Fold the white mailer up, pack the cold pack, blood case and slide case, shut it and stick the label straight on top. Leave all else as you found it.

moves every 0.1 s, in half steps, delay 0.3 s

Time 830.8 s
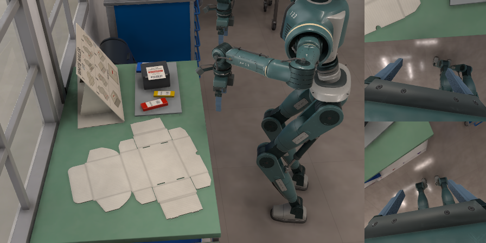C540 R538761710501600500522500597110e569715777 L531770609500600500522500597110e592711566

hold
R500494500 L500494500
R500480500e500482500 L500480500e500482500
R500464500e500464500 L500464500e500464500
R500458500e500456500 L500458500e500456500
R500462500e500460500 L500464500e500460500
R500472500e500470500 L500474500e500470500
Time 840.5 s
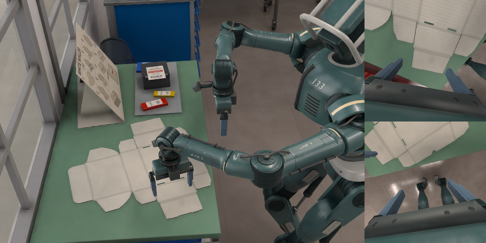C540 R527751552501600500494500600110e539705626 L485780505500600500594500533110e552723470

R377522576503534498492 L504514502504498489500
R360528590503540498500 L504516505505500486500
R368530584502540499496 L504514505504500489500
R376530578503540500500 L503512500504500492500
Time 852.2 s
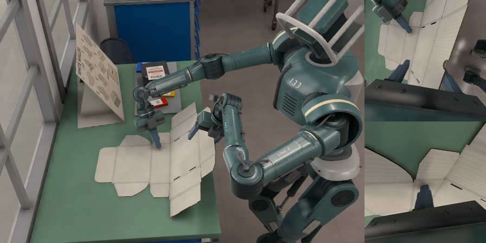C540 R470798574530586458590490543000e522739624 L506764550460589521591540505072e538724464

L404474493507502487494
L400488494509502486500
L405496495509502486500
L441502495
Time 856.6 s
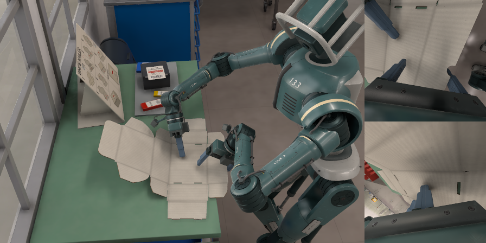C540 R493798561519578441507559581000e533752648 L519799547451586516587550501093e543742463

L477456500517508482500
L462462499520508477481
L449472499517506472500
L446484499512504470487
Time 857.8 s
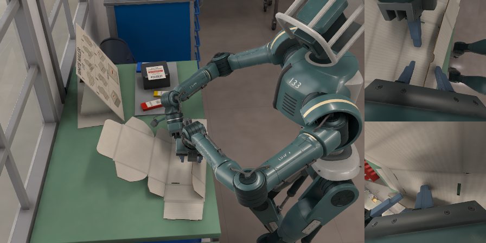C540 R492799560518578441507559580000e533752648 L499790547497593537600503500051e540732463

R501462504502506496500
R492452519499514498525
R486454538496516498500
R482458552496518498522
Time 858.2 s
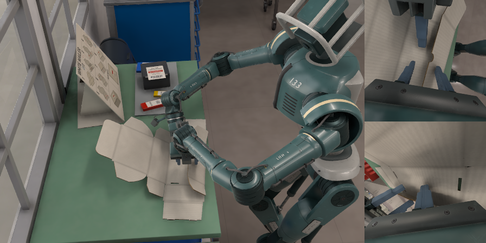C540 R493795560519579442508558581003e532750649 L498792547502592538600498500051e539733465

R477464563496518498500
R473472566496518498518
R467484566496520498500
R459494562497520500518
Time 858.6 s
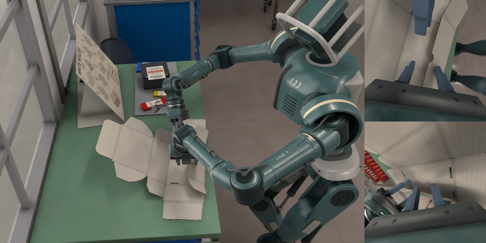C540 R490785569511578438519560578038e536746659 L498792547502592538600498500051e539734465

R446504561497518500500
R435508563496518498518
R421514565496518498500
R418518560497518500506
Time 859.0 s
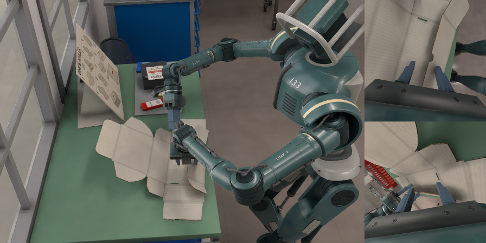C540 R483781584502576435530562573065e540744666 L497792547501592538600498500051e539734465

R444514538498512501500
R475508517
R491504504
hold
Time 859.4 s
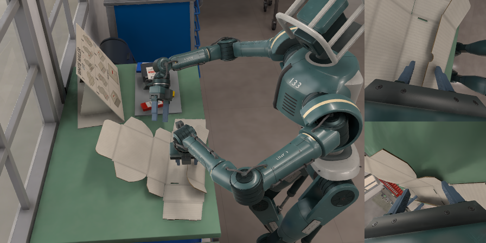C540 R468784596495574433539563567080e539744664 L497792547501592538600498500051e539734465

hold
hold
hold
R496504501
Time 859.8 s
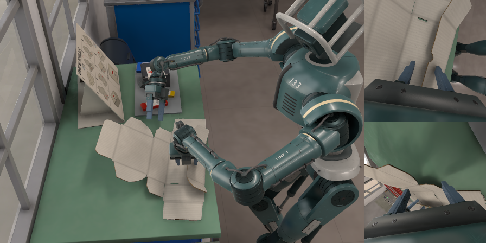C540 R465784598493574433540563566080e538744664 L497792547501592538600499500051e539734465

R494506499
hold
hold
hold
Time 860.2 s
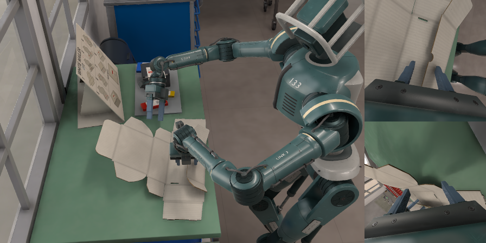C540 R465785599493574433540563566080e538744663 L497792547501592538600499501051e539734465

R495526481499504498500 L496528498
R492546463500508497500
R493544458500508497500 L498530497
R493524465500506497496 L498532497
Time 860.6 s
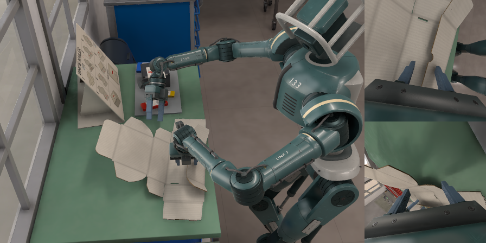C540 R465785598492574433540564566080e538745662 L497792547501592538600499501051e539734465

R502508473505500496500
R513500480509492496491
R526488485515488496500
R537478486520484493480 L498532497
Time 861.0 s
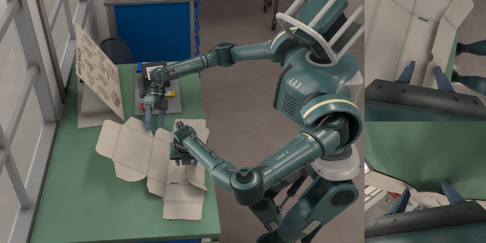C540 R464792591490574434545563564080e537748659 L497792547501592538600499500051e539734465

R542486486526480488500
R540498480532474486477
R536504475535472483500
R531506474537470482480
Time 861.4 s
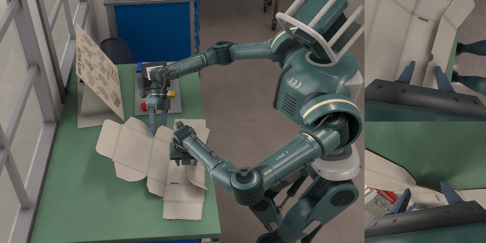C540 R471789587501583444540551576067e533743657 L497792547501592538600499501051e539734465

R526514478535468480500
R523520480533468477478
R516520485530470477500
R508518491525472481482
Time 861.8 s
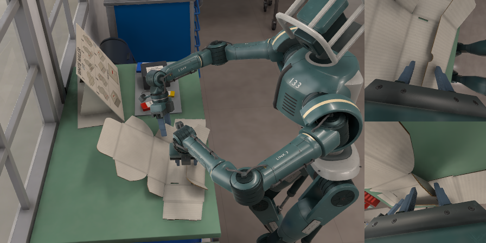C540 R478789583518593467528528592040e527738647 L497793547501592538600499501051e539734465

R504512499516482488500
R502506503506494495491
R500504503500500500500
hold
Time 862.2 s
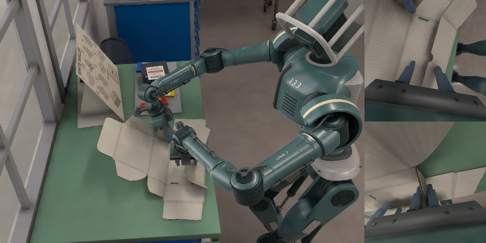C540 R483793580539592497506501600005e521735625 L497793547501592538600499501051e539734465

hold
hold
R504508502502500516500 L504506495497504510500
R508510501503502533500 L508480491498508514495
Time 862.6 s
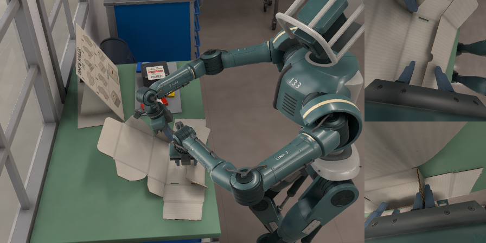C540 R483793580539592498505500600002e521735626 L497793547501592538600499501051e539734465

R510512503502500542500 L515454486498508514500e511470474
R511512501503500540500 L519438483499506511491e514462469
R511514501505500539500 L532444473502504506500e525470461
R511516501505500539500 L545456460506502501500
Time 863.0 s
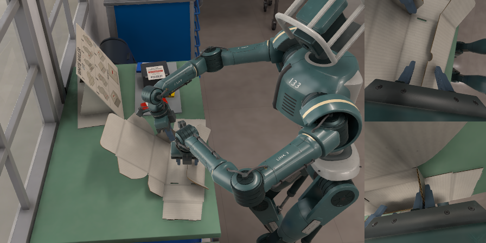C540 R484793580523597498505500600002e523735638 L498789546497592538600504497046e541731461

R511518501503500540500 L564474446510500497500
R511518501503500540500 L580490436512500493495
R508522501504500538500 L585498433514502492500
R508522501504500538500 L581504435515502493500
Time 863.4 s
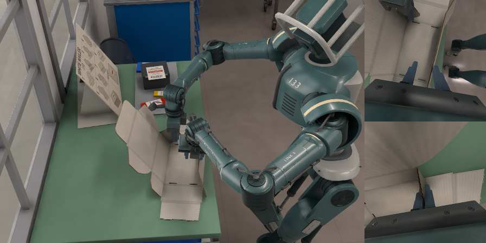C540 R485795580494600500506500600002e525735645 L505778540494592540600508495039e546726453

R508524501504500538500 L569522442
R508524501503500533500 L553534454
R507520500503500518500 L531526474
R506516501506500501500
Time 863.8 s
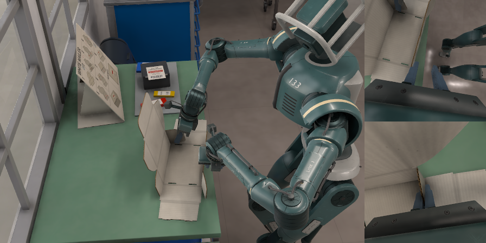C540 R487797580458591502505500600002e528737651 L525778524498587550600504496034e572726435

hold
hold
hold
L489540486500502503503
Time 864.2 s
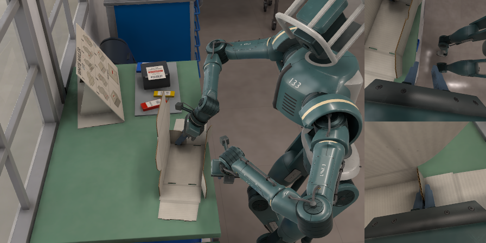C540 R487798580446584504506499600002e529739651 L531782520499586550600504495034e577726433

L479576473499504506506
L471572469500506507500
L462548474502506509506
L453526478501502512500e492504503
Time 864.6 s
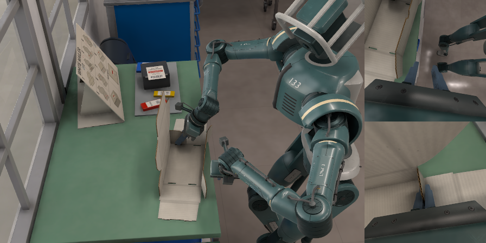C540 R487798580446584504506499600002e529739651 L529788518498587550600505494039e578729433

L444510483499500516508e488500504
L436500496498500517500e476504511
L437498513494498512506e459506519
L448498527488498504500
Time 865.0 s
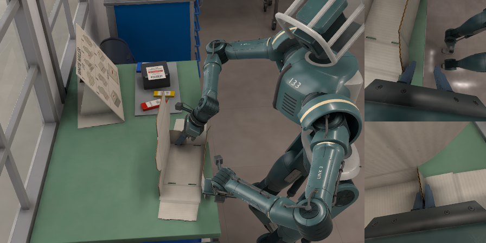C540 R487798580446584504506499600002e529739651 L520797512493586551599513491050e576730434

L455496540483496501500
L475492549475494494500
L490488556468494492490
L499488558467496493500
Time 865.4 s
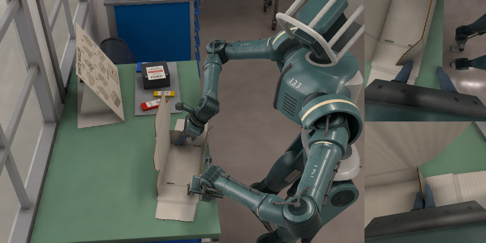C540 R487798580446584504506499600002e529739651 L509796516488589545598518490060e565732439

L506490554470496493479
L506494544481498495500
L506498531491500494481
L506502521495500494500
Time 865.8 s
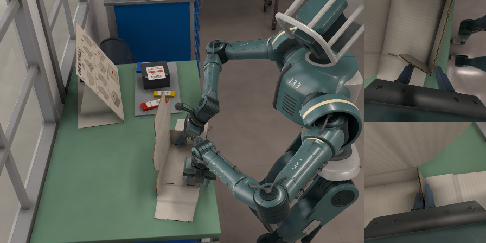C540 R487798580446584504506499600002e529739651 L507794528491597522599511491045e548730453

L505502516498500494481
L507500512498500494500
L504500509499500496500
L500500507
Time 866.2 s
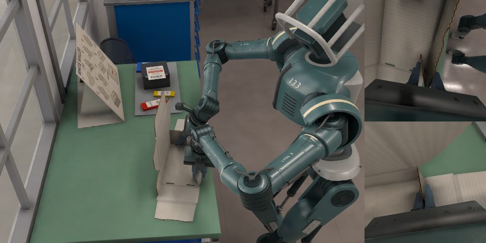C540 R487798580446584504506499600002e529739651 L508793533495599515599507491022e543730458

L498498504502500499513
L497488502
L497474500501500502515
L500446493e503470490
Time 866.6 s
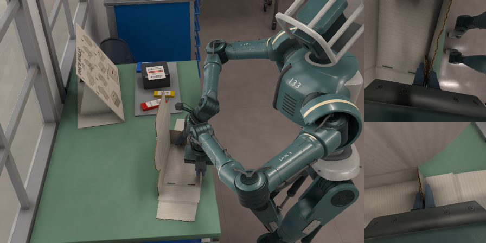C540 R487798580446584504506499600002e529739651 L510793535498599513600503491009e542730460

L498426484503496498491e508460481
L482442463512470486500
L461468442523444475490
L439484423528432471491
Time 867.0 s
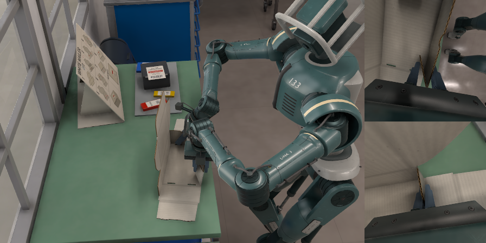C540 R487798580446584504506499600002e529739651 L509784534498599514600503492027e543725457

L427494418528430471495
L420506422528430471500
L418516429530430470494
L416524443528430471500e494520509
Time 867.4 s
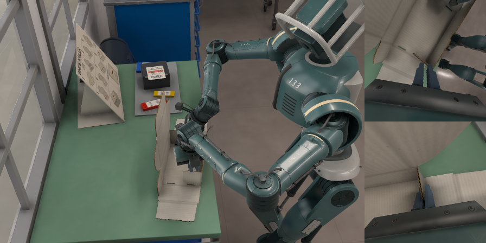C540 R487798580446584504506499600002e529739651 L499777520506595532593483532006e550726449

L411530460527430469500e481520525
L410532488528430471500e472526536
L417530513525434473500
L445520517515456483500
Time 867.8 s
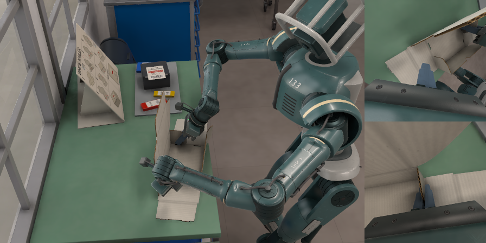C540 R487798580446584504506499600002e529739651 L484780507505585552564457564000e551730450

L476510511507482492500
L491502504
L498502504500498500500
hold
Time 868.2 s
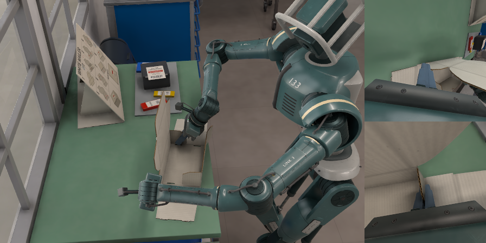C540 R487798580446584504506499600002e529739651 L467786507492574566520436574000e544735458

hold
L497502500
hold
L498508514500502500500
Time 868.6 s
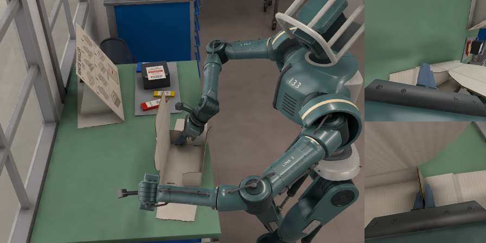C540 R487798580446584504506499600002e529739651 L467786508492574567518435574000e544735458

L496522538
L500526543500504500500
L509518528
L524510512502502506500
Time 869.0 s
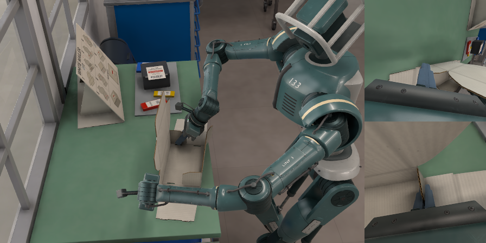C540 R487798580446584504506499600002e529739651 L466787510492574567519435574000e543737460

L544508502502500516500
L557508502501500524500
L559510511499500528500e567498436
L549510525493496530500
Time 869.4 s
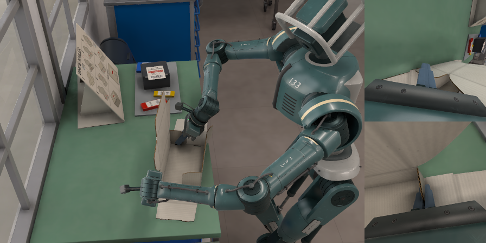C540 R487798580446584504506499600002e529739651 L469791516492574567522435573000e545738459

L539506541485492529500
L529502551479488526500
L517502552477486523500e484474505
L506502551476486521500e472484516
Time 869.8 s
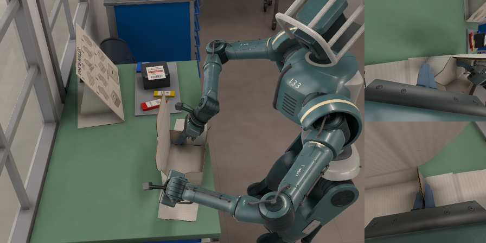C540 R487798580446584504506499600002e529739651 L482792519472572564534445576000e560737444

L496500554475484519500
L481500555475480517500
L462500546479480511500
L460496533484486505500
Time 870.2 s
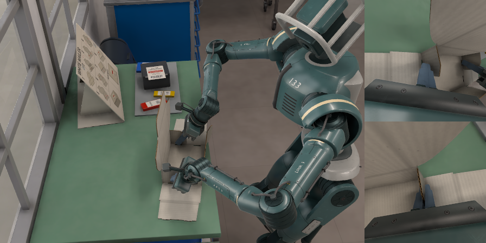C540 R487798580446584504506499600002e529739651 L485793531454575547534466588000e554734448

L489482509491492502500
L521468484
L531460468
L529454462
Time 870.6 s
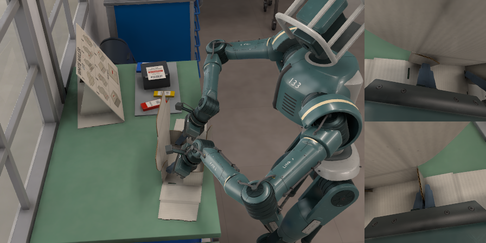C540 R487798580446584504506499600002e529739651 L480792540444577530525482595000e546737457

L523452452
L518458441502502496500e543464454
L512478433511506479500e551462451
L508496428520510464500
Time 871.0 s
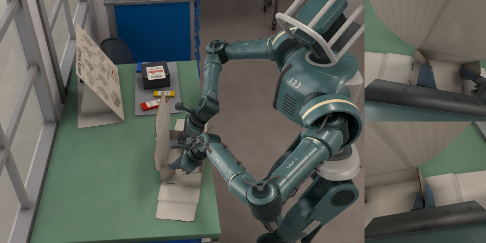C540 R487798580446584504506499600002e529739651 L486782532443577529525482595000e553731448

L502500423527512459500
L498500416530512457500
L496500410530512457500
L493500409528512458500
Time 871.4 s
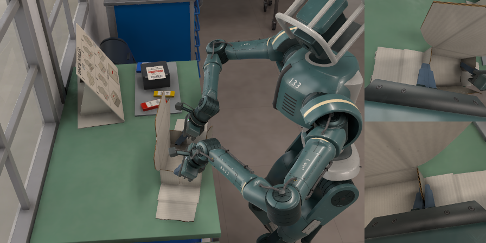C540 R487798580446584504506499600002e529739651 L489778519456582537525471592000e561726441

L490500412526512462500
L487502414526512465500
L490502437518508474500
hold
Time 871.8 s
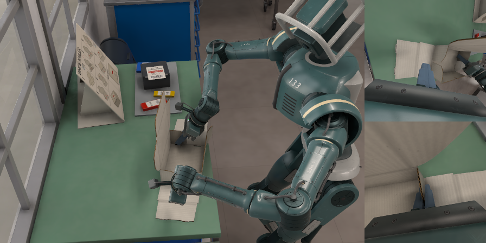C540 R487798580446584504506499600002e529739651 L488777499486581558518445581000e565727439

L498500497
hold
hold
R503514500498498494500 L498506497
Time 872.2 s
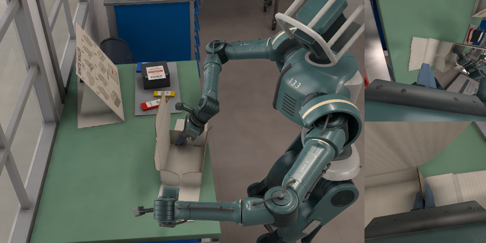C540 R487798580446584504506499600002e529739651 L486777486504573568512432572000e559729443

R504514502489498496500 L497514492
R504514502483500498500 L497518492
R504512502479500499500 L498516497
R504512502478500497500 L499516498
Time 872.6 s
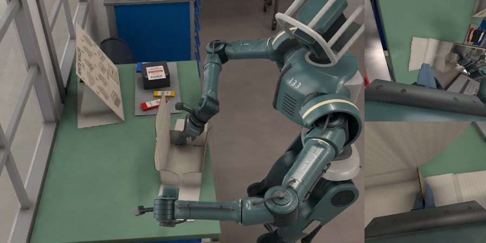C540 R487798580446584503505500600002e530739653 L486778486504573568512432573000e558730443

R504510502480500497500 L497518500
R504510502480500497500 L498518504
R504510502479500499500 L500518510
R504510502483500498500 L504514525e500500500
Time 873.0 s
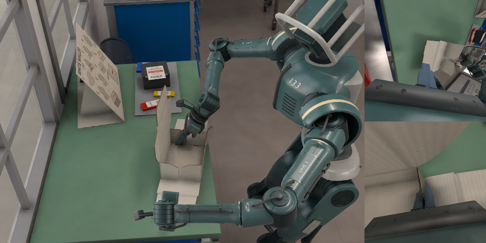C540 R487798580444582490504515599002e534740659 L486781485504573568511432573000e558731444

L504508542e500498500
R503510500503500498500 L503500540e500498500
R503512500515500496500 L503498528501500502500e499498498
R503512498521500494500 L500494520501500504500
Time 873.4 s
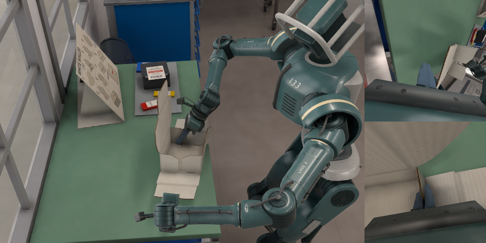C540 R487798581444580480504527596002e537741663 L486785489504573568511432573000e558732444

R503512498522502493500 L499490521500500507500
R503514498522502493500 L497488525502500509500
R503514498522500493500 L496488534503500510500
R502514499518498494500 L494482545497500515500
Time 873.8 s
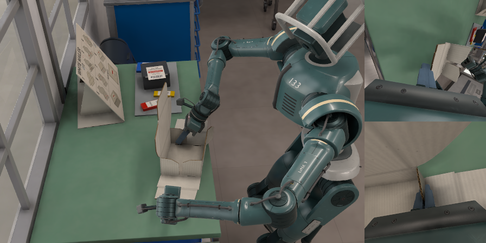C540 R487798580444582488504517598002e534740659 L487784495503573568513432572000e558731444

R503514500 L494474555490498520510
L493468563483496523506
R503514498 L493470573477494525513
L494478575469490526500
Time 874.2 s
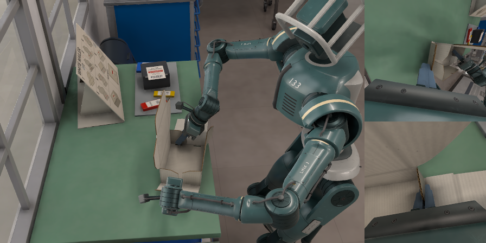C540 R487798580446584503505500600002e529739652 L486781501496574568518434573000e560731443

L494486568461486525525
L494492558457484523500e458458530
L496498551456482521521e447458543
L498498537460482520500
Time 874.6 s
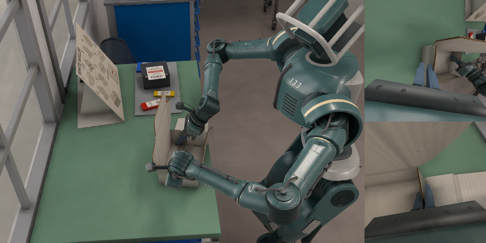C540 R488798580445584504506499600002e529739652 L486772515479582553525452584012e558725443

L501504527468484517520
L501516522474486515500
L499524518480488513517
L501534514484490512500
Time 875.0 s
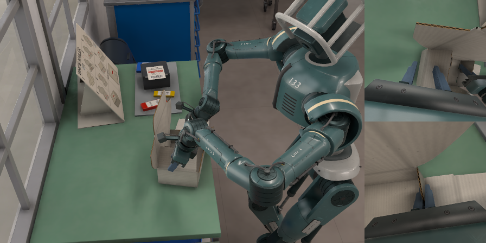C540 R488798580445584503506501600002e529739652 L485771526459590518517488598045e546716453

L502546509487490513500
L501554504487490513500
L499558498489492511496e483526528
L498558494492494509500e491526517
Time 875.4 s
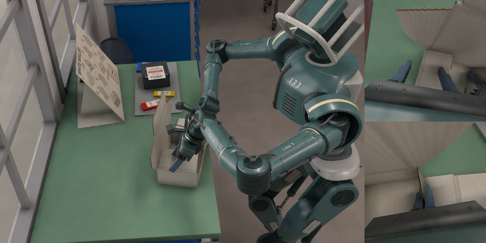C540 R487798580445584504506499600002e529739652 L486775530450587502510503599067e541717459

L497554490495496504485e496526511
L496540491
L494520489497500500480
L496510491
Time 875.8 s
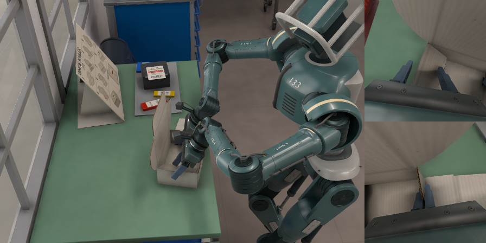C540 R488798580445584504506499600002e529739652 L486788530442581492503512599059e538724465

L496508498500500497490
L495508496499500498490
L493510498497498500490
L494510499496498498490
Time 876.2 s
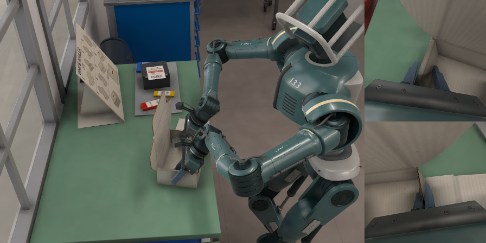C540 R488798580445584504506500600002e529739652 L485791528442581491503513599036e538725464

L496512501495498496490
L495512504496498495490
L495512504502502496490
L496510505505504496491
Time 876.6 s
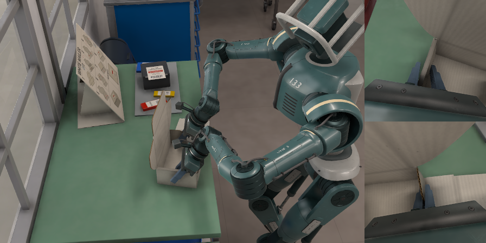C540 R487798581445584504506499600002e529739652 L485791527441580494504510599022e540725462

L495510504505502496492
L494508502505500496493
L493506500505498496494
L492504499502496499495
